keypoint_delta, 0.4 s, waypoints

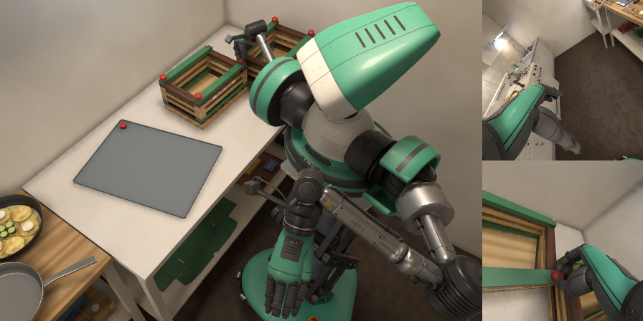R -26 1054 1411, 0 100 0, -41 0 91, 12, tips 15 36 122, 24 61 125, 6 64 125, -10 41 60, -21 40 54. L 56 794 338, 1 100 -1, 33 0 94, 96, tips 15 12 123, 21 -106 124, 4 -106 125, -13 -107 122, -28 -104 102. Base. Camera 1244, -2 77 63, 100 3 0

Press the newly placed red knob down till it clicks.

R499517501499500503503500494t501499501i499498499m500498499r500500501l500500501 L499499503500501499500500499 B500500500
